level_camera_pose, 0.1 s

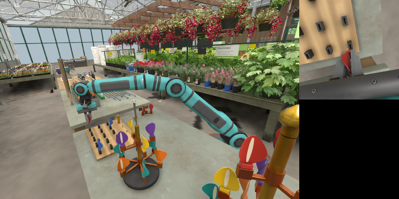R -421 423 786, -5 100 -3, -82 -6 -57, 9. Base. Camera 509, -2 35 94, 100 5 0
R395606446495600497418494443009 B500500500

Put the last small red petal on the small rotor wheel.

R404599454495600496430494429000
